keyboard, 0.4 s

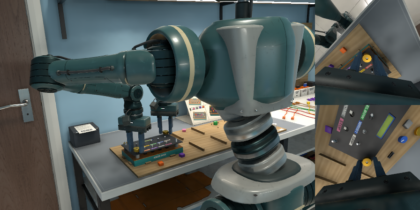R 13 376 1064, 0 100 0, -96 0 30, 33. L -99 376 891, 0 100 0, -91 0 42, 33. Base. Camera 448, -1 24 97, 100 6 0

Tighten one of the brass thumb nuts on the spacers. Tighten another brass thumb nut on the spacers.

R> s1 q31 L> q31
